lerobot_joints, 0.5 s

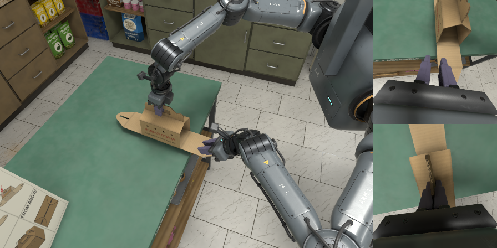R joints 102 3 -115 57 -74 15 -10, 631 -68 155, 13 -5 -99, -41 -91 0, 8. L joints 73 56 -91 133 -39 -42 -72, 461 95 144, 61 -42 -68, -56 -83 1, 22. Torso joints 425. Base. Camera 504 636 919, 2 -64 -77, -100 -1 -2
{"right_j1.pos": 101.9, "right_j2.pos": 2.7, "right_j3.pos": -114.6, "right_j4.pos": 57.3, "right_j5.pos": -74.4, "right_j6.pos": 15.1, "right_j7.pos": -10.3, "right_grip.pos": 8, "left_j1.pos": 73.5, "left_j2.pos": 55.9, "left_j3.pos": -90.8, "left_j4.pos": 132.9, "left_j5.pos": -38.5, "left_j6.pos": -41.8, "left_j7.pos": -71.8, "left_grip.pos": 23, "t1.pos": 425.2, "forward.pos": 0.0, "left.pos": 0.0, "turn_left.pos": 0.0}

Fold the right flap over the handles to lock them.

{"right_j1.pos": 106.4, "right_j2.pos": 0.2, "right_j3.pos": -120.4, "right_j4.pos": 56.5, "right_j5.pos": -74.6, "right_j6.pos": 22.6, "right_j7.pos": 9.3, "right_grip.pos": 0, "left_j1.pos": 60.1, "left_j2.pos": 74.4, "left_j3.pos": -97.2, "left_j4.pos": 132.1, "left_j5.pos": -8.5, "left_j6.pos": -22.4, "left_j7.pos": -110.0, "left_grip.pos": 23, "t1.pos": 424.5, "forward.pos": 0.0, "left.pos": 0.0, "turn_left.pos": 0.0}
